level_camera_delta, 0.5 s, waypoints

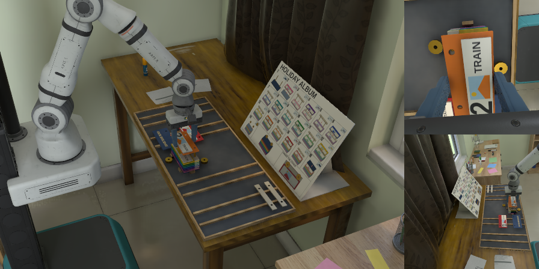R -52 1012 1307, 0 100 0, -92 0 -40, 57. Camera 1112, 0 60 80, 100 -1 0

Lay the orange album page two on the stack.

R501506500500500500485
